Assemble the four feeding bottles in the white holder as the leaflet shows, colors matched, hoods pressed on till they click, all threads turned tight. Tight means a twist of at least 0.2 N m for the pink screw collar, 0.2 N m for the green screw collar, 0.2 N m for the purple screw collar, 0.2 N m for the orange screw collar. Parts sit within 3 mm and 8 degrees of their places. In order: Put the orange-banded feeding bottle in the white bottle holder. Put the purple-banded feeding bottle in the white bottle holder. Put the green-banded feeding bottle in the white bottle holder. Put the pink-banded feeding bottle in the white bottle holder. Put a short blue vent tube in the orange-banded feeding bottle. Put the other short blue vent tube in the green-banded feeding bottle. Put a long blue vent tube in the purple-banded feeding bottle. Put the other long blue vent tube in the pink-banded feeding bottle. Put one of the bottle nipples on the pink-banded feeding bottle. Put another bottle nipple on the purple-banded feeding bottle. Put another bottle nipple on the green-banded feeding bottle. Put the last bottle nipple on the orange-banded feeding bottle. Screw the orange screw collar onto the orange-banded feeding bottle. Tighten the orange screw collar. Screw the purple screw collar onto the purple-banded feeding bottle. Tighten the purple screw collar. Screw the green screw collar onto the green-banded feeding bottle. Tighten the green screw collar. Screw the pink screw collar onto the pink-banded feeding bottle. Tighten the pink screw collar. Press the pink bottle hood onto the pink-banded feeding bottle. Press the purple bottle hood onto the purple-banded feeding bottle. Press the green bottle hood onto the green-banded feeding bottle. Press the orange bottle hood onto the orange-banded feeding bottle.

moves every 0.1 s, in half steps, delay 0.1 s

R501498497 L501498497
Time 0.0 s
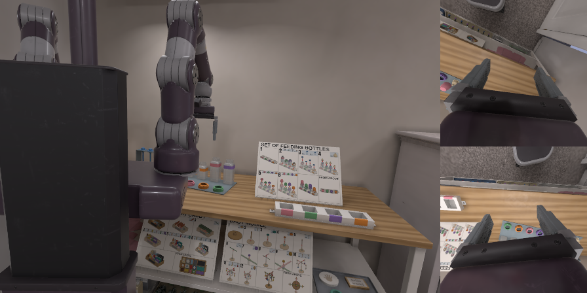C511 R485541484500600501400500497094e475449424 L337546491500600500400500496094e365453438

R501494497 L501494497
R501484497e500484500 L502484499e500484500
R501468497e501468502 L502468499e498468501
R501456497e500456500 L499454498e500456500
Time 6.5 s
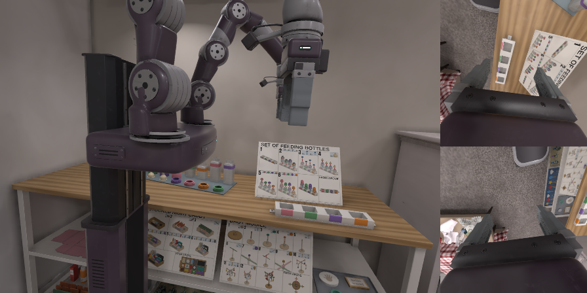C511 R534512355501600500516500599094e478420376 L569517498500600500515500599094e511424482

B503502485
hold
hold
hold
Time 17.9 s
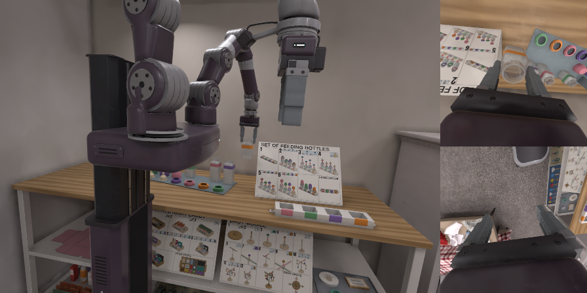C511 R532512353501600500520500598094e477420376 L544552546499600501403498526054e519439514

L586516423498498497500
L586518423499496498500
L586520423499496498500
L585522426
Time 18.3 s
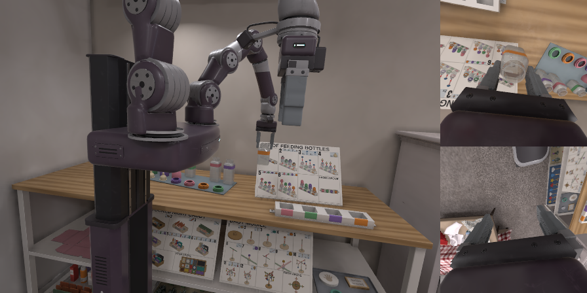C511 R532512353501600500520500598094e477420376 L560555533499600501403499524054e530442506

L585524426499498498500
L585526426499496498500
L585530426
L584532427499496496500
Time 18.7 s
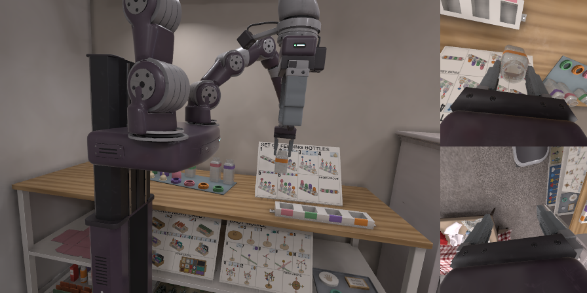C511 R532512353501600500520500598094e477420376 L580561516498600501402498522054e542449498

L581536426499496496500
L582538428501496497500
L580544429499496498500
L577550431499496498500
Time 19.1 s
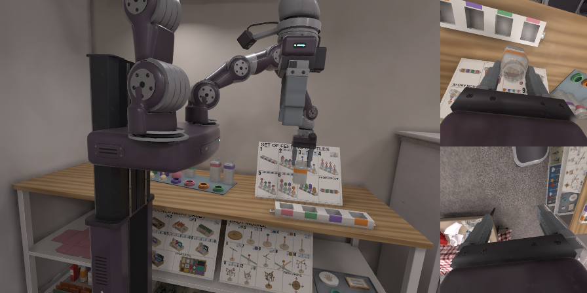C511 R532512353501600500520500598094e477420376 L598569501499600501402498519054e554460490

L570556438498496497500
L559558447
L539552465501498497500
L520542480501498497500
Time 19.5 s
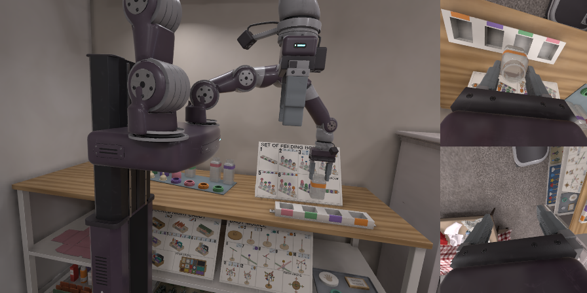C511 R532512353501600500520500598094e477420376 L613580489498600500401498516054e562477483

L507524493
hold
hold
hold
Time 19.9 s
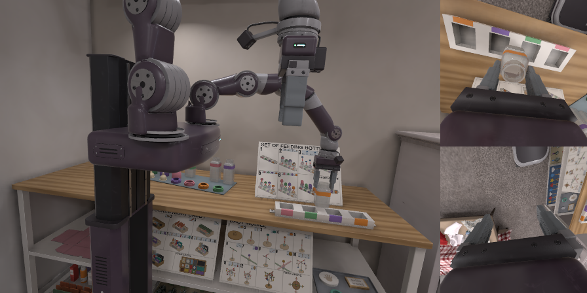C511 R532512353501600500520500598094e477420376 L616587486499600500401499516054e564483481

hold
hold
L497498499
L496498501
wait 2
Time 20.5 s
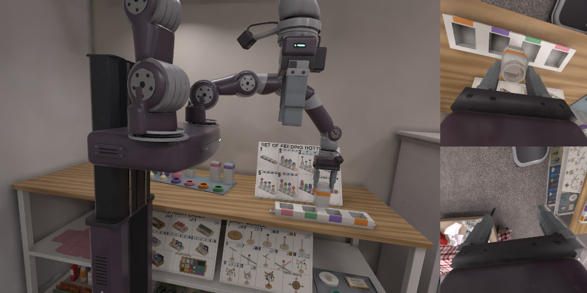C511 R532512353501600500520500598094e477420376 L616587486500600500401499516054e564483481

hold
B504500500
B515499500
B529498501
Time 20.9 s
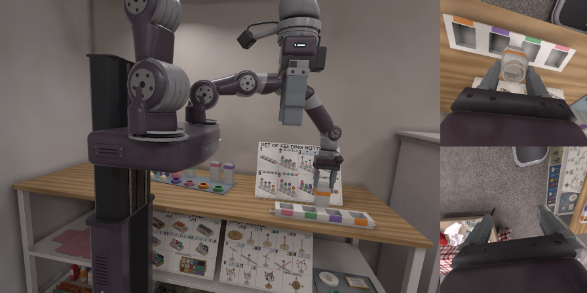C511 R533512353501600500520500598094e477420376 L616586486500600500401500516054e565483481

B541496502
B546496502
B545496501
B536497501
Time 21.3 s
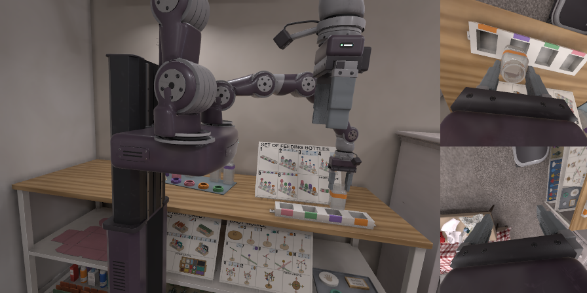C511 R551512348500600500519500598094e492420372 L633587482499600500401499515054e579483477

B522498501
B511500500
B513499500
B523498500
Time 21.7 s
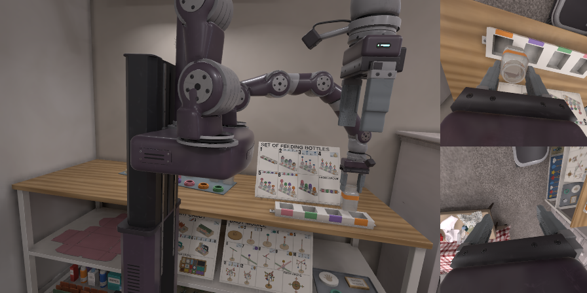C511 R558512346501600500519500598094e501420370 L641586480500600500401500515054e589482475

B528498501
B523498500
hold
hold
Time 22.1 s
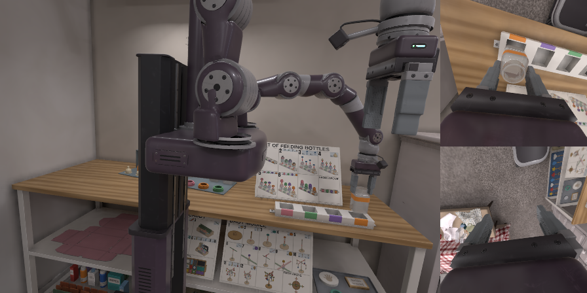C511 R571513343500600500519500598094e512420367 L653588477499600500401498515054e599483472

hold
hold
hold
hold
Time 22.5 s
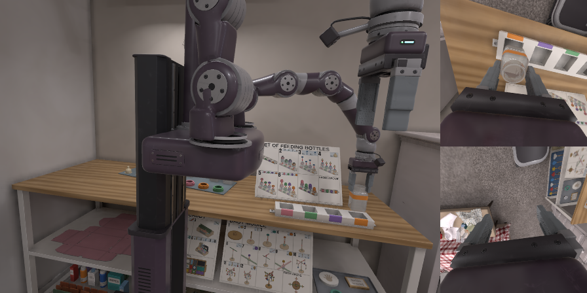C511 R566511344501600500519500598094e511420367 L649585478500600500401500515054e599482472

hold
hold
hold
hold
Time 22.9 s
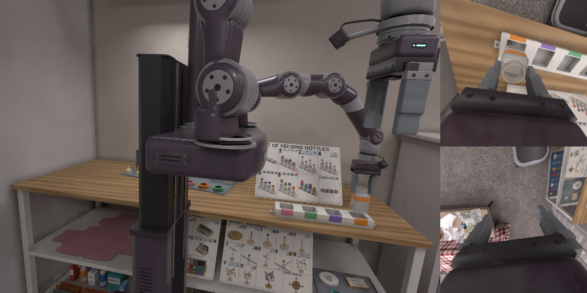C511 R569512343500600500519500598094e512420366 L651587477499600500401499515054e599483472

hold
hold
hold
hold
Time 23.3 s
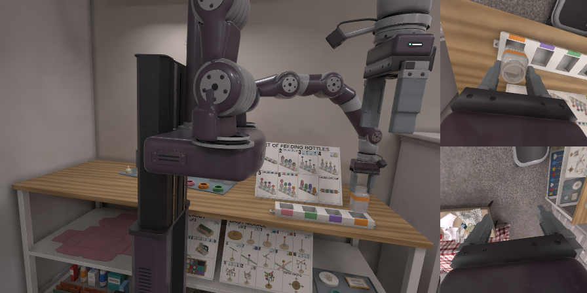C511 R568512343501600500519500598094e512420366 L651587477499600500401499515054e599483472

hold
hold
hold
L499498498
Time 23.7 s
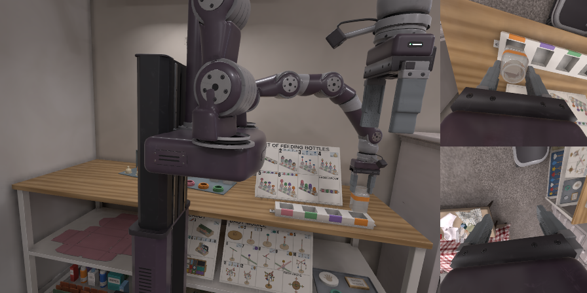C511 R568512343501600500519500598094e512420366 L651586478500600500401500515054e599483472

L501500497
L503504493
L504506491500502500500
hold
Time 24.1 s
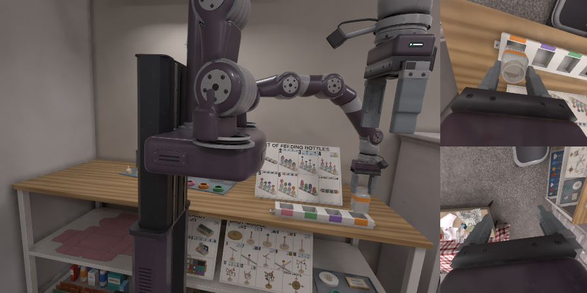C511 R568512343501600500519500598094e512420366 L651587477499600500401499515054e599484472

hold
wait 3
L499498498
hold
hold
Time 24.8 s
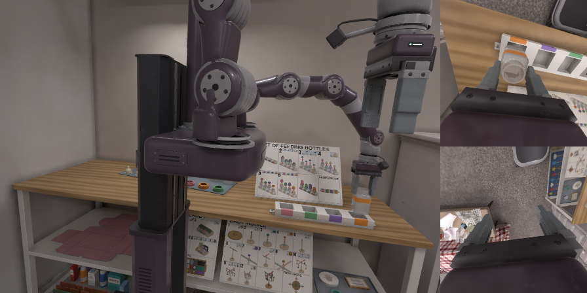C511 R568512343501600500519500598094e512420366 L652588476499600500401499516054e599485471

hold
L494498499
L492500498
L492502498
L491502496
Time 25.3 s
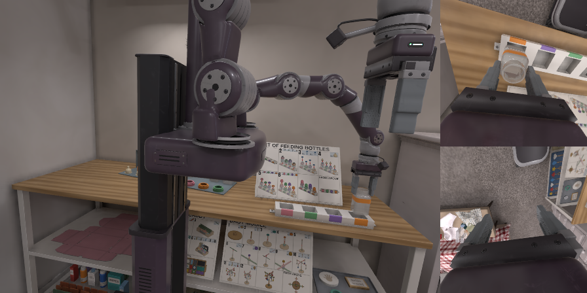C511 R568512343501600500519500598094e512420366 L651588476499600500401499516054e599485471

L492500498
hold
hold
hold
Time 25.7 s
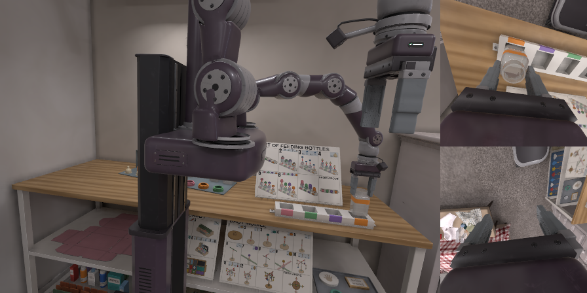C511 R568512343501600500519500598094e512420366 L650589476499600500401499516054e599484471

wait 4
L497504499
L498508501
L498512501
L497512499
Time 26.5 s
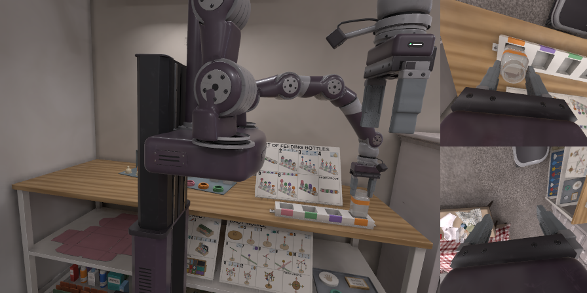C511 R568512343501600500519500598094e512420366 L650590476499600500401499516054e599485471

L497512499
L497510499
L498506501
hold
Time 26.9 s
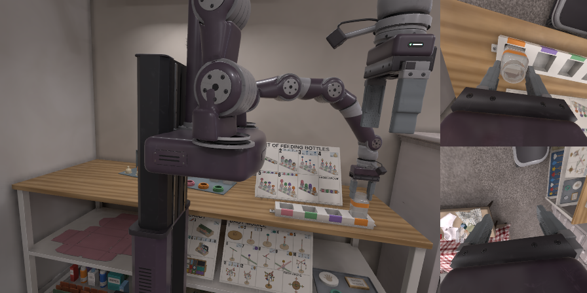C511 R568512343501600500519500598094e512420366 L650593476499600500401499516054e600488471

hold
hold
L497508499
L497520499
L497522499
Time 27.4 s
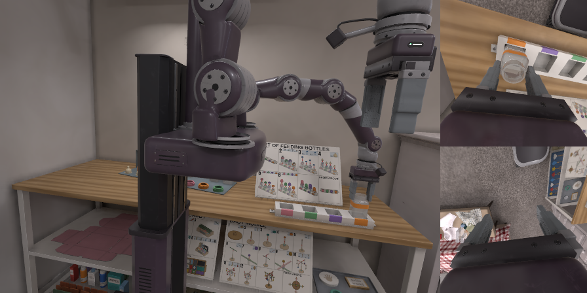C511 R568512343501600500519500598094e512420366 L650595476499600500401499516054e600489471

L499516498
L499510498
L497506499
hold
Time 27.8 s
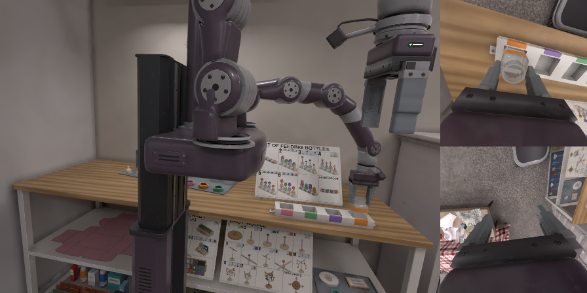C511 R568512343501600500519500598094e512420366 L650598476499600500401499516054e600492471

hold
L497502499
hold
L497502499499502498513
hold
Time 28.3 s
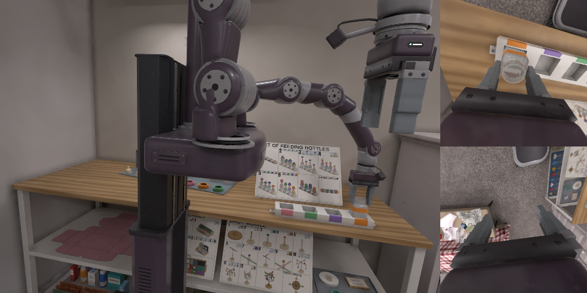C511 R568512343501600500519500598094e512420366 L650598476499600500401499516054e600493471

L497502499500500500500
hold
L498492501
L497466502
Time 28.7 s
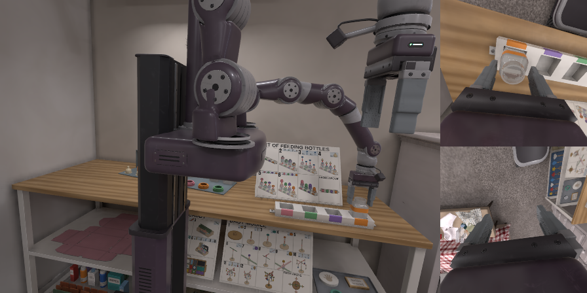C511 R568512343501600500519500598094e512420366 L650599476499600500401499516067e600493471

L490438506
L472420520500502500500
L454416536500504500500
L437424550500504500500
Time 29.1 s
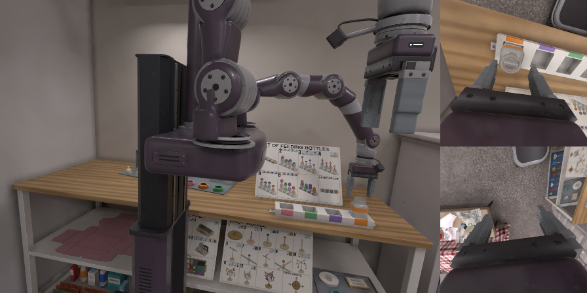C511 R568512343500600500519500598094e512420366 L648588478500600500401500517067e598482472

L426434559500504500500
L421444565499504503500
L417452567499506503500
L416458568
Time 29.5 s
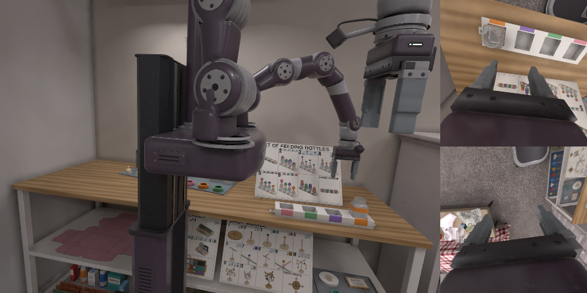C511 R568512343500600500519500598094e512420366 L634574489501600500402501520067e590463479

L414462569501504502500
L414466569501504502500
L412470571501504502500
L410472572499504503500
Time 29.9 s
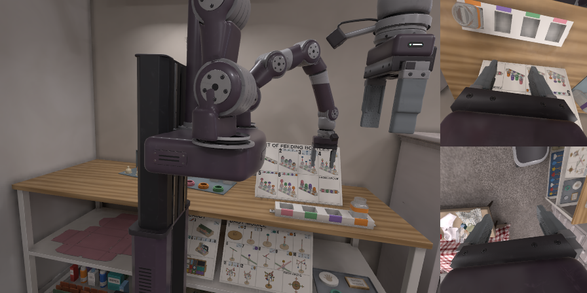C511 R568512343500600500519500598094e512420366 L616567503501600500403501523067e579452488

L412474573501504502500
L412478573501504502500
L410480572501504502500
L410482572501504502500
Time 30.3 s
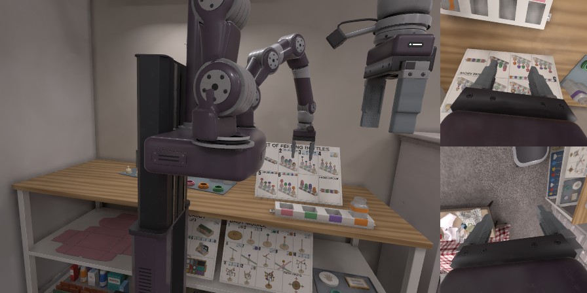C511 R568512343500600500519500598094e513420366 L598562518501600499404501526067e568445497

L410484572501504502500
L410486572
L410486572502504503500
L409488573
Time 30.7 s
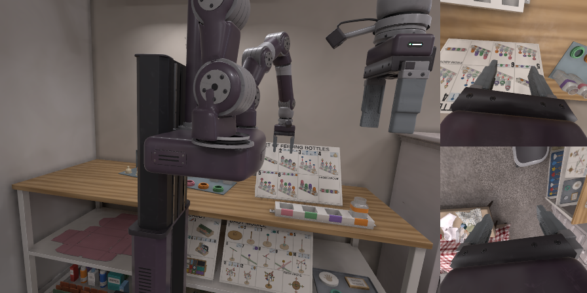C511 R568512343501600500519500598094e513420366 L582559531501600499404501529067e556442505

L410492574501504502500
L412494573501504502500
L410496572501504502500
L409500573501504502500
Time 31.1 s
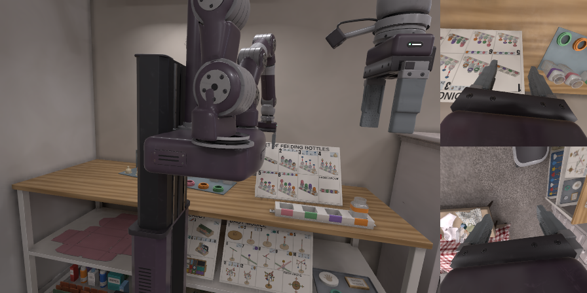C511 R568512343501600500519500598094e513420366 L562557548501600499405501532067e544443513

L409502573501504502500
L412506573503504501500
L412510573504504502500
L412518571502506503500
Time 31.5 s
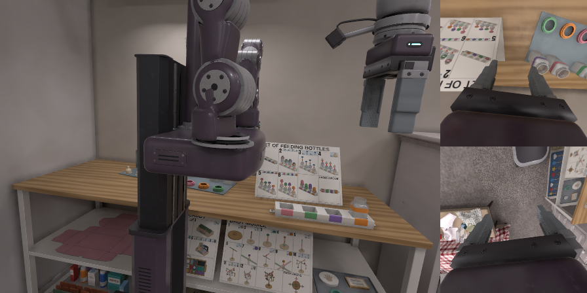C511 R568512343501600500519500598094e513420366 L545558561501600499406501534067e533447521

L416526568501506502500
L430538557
L444548543503502501500
L467548523
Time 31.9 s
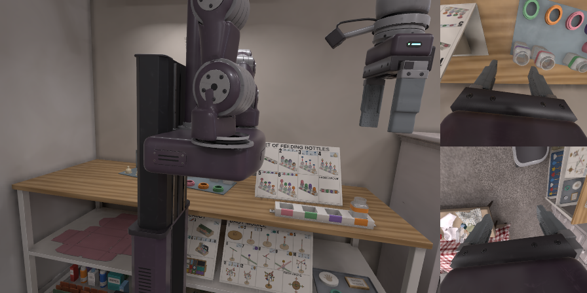C511 R568512344501600500519500598094e513420366 L526564577501600499407501538067e524456529

L488542508
L498524501
hold
hold
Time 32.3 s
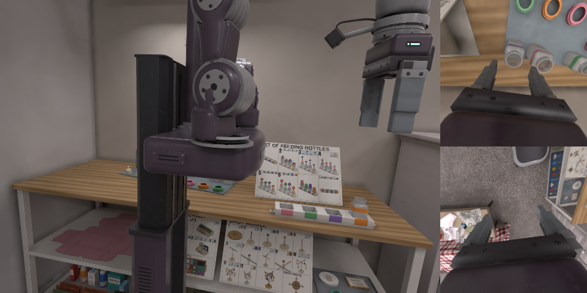C511 R568512343501600500519500598094e513420366 L522572580501600500408501539067e521463534

hold
hold
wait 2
L502498496
hold
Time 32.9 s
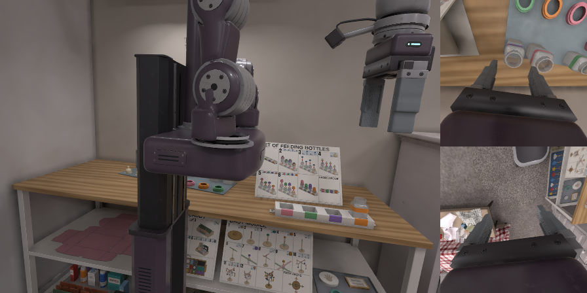C511 R568512343501600500519500598094e513420366 L522572580500600500408500538067e521463533

hold
hold
L499516498500502500495
L501534497
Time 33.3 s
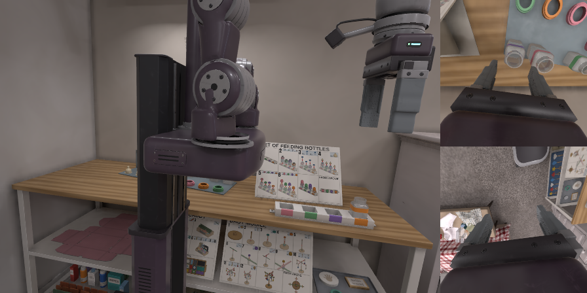C511 R568512343501600500519500598094e513420366 L522573580500600500408500539067e521463533

L501542497
L502540499
L499536498
L501530497
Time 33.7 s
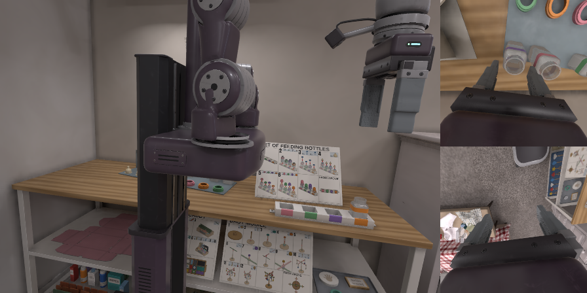C511 R568512344501600500519500598094e513420366 L522582580500600500408501539062e521469536

L501522497
L501512497
L499506498
hold
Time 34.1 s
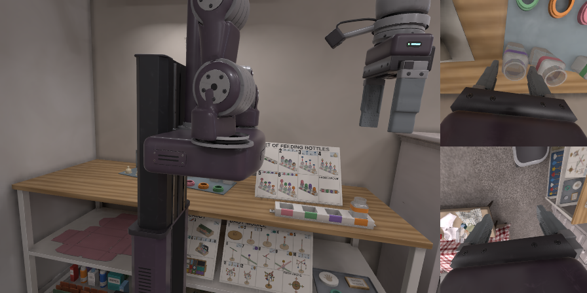C511 R568512343501600500519500598094e513420366 L522586580500600500408500539062e521474537

hold
hold
L501496497500500500460
L501498497500500500460
L502498499500500500460
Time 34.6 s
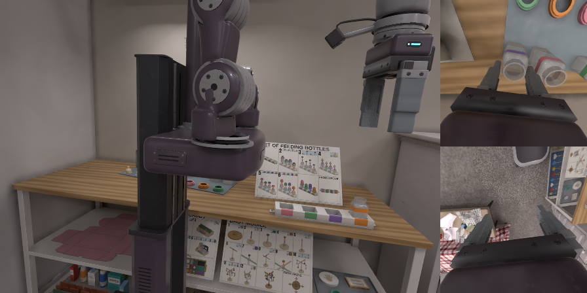C511 R568512343501600500519500598094e513420366 L522586580500600500408500539044e521474537

L500498500500500500490
L501484494500500500490
L501460487500498500490
L509440466
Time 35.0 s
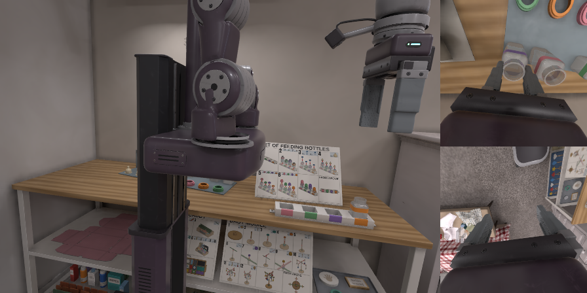C511 R568512344501600500519500598094e513420366 L522584580500600500408500539043e521473537

L517434434500498500500
L526440410500496500500
L533450400498494501500
L540460399
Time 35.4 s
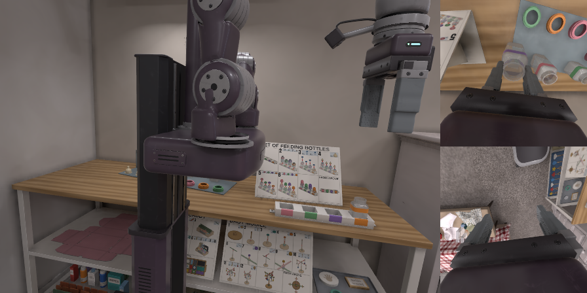C511 R568512343501600500519500598094e513420366 L527572566500600501407500537043e524458529

Re500502500 L546468397497496499500e531442456
L551472398
L557476400497496499500
L562480401497496499500
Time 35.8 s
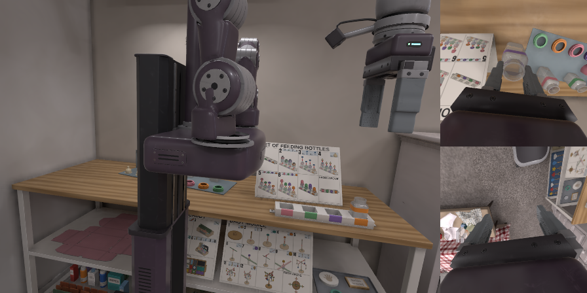C511 R568512344501600500519500598094e512421366 L537565546500600501406499534043e530445519

L566482403
L571484407499498498500
L576486411499496498500
L581488415
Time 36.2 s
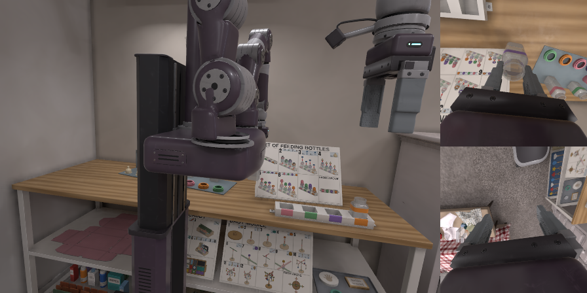C511 R568512343501600500519500598094e512421366 L551562526499600501405499532043e541439508

L583490418496496498500
L586494423
L590496426499498498500
L592496429499498498500
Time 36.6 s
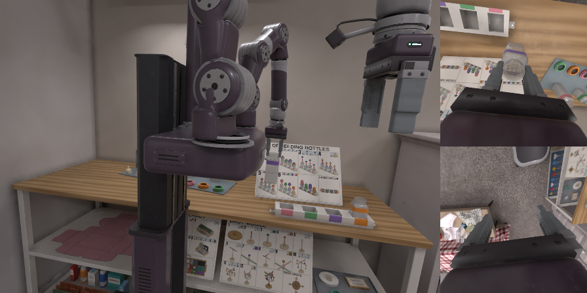C511 R568512343501600500519500598094e512421366 L569561511499600501404499529043e553437497

L596498431498496497500
L598502435498496497500
L599506439499496498500
L599508444499496498500
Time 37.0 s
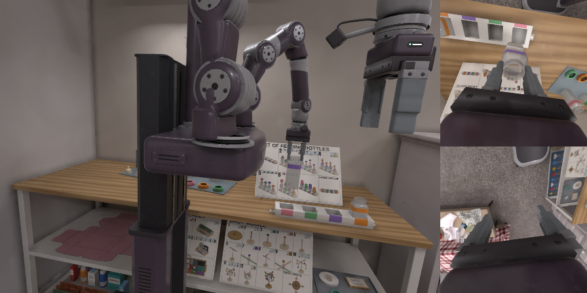C511 R568512343501600500519500598094e512421366 L587561499500600501404499527043e565438486

L601512447498496497500
L602518449498496497500
L602524451499496498500
L593534457499496498500
